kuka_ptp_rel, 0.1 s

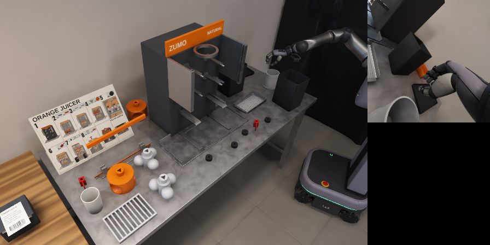R joints 114 38 68 95 56 39 -115, 641 -41 907, 37 13 -92, 89 24 40, 18, tips 13 24 105, 18 55 105, 3 55 105, -10 56 102. Torso joints 603. Base. Camera 372 1529 1775, 37 -64 -68, -87 -49 0

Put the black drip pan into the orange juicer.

PTP_REL {A1 0.05, A2 -0.02, A3 0.02, A4 0.10, A5 -0.07, A6 0.11, A7 0.09}
SET_base({forward -7.6, left -18.9, turn_left 1.22})
